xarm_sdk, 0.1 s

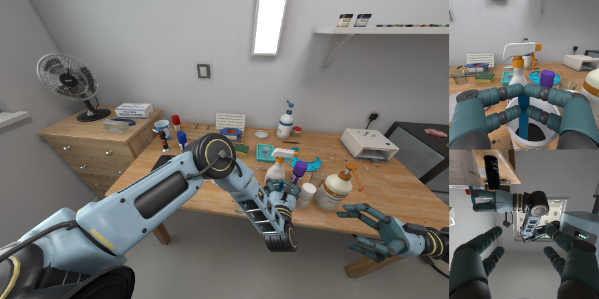R 422 -203 217, -17 98 0, -98 -17 0, 66, tips 19 -41 131, 19 41 131, -19 41 131, -19 -42 131. L 562 -28 154, 99 7 -9, 7 -100 0, 0, tips 19 7 108, 19 -8 107, -19 -12 109, -19 11 109. Base. Head 23 39. Camera 132 32 618, 71 30 -63, 39 -92 0
right.set_servo_cartesian([422.1, -203.4, 217.0, 80.9, 89.8, -179.0])
right.set_gripper_position(501)
right.move_thumb(18.7, -41.3, 130.9)
right.move_index(18.6, 40.8, 130.8)
right.move_middle(-18.6, 41.0, 130.8)
right.move_ring(-18.6, -41.5, 130.6)
left.set_servo_cartesian([562.2, -27.7, 153.8, 179.0, -84.9, 5.1])
left.set_gripper_position(0)
left.move_thumb(18.6, 7.0, 107.9)
left.move_index(18.6, -7.8, 107.3)
left.move_middle(-18.6, -11.8, 108.5)
left.move_ring(-18.6, 11.1, 108.8)
base.move(0.0, 0.0, 0.0)
head.move(22.9, 39.0)

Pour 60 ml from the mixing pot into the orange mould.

right.set_servo_cartesian([422.1, -203.8, 216.8, 83.6, 89.8, -176.4])
right.set_gripper_position(506)
right.move_thumb(18.7, -42.0, 131.2)
right.move_ring(-18.6, -41.4, 130.6)
left.set_servo_cartesian([563.6, -51.9, 153.4, 180.1, -84.9, 4.2])
left.move_thumb(18.6, 0.4, 103.0)
left.move_index(18.6, 1.9, 100.4)
left.move_middle(-18.6, -0.8, 100.5)
left.move_ring(-18.6, 0.1, 100.8)
base.move(0.1, 0.2, 0.0)
head.move(22.8, 39.0)
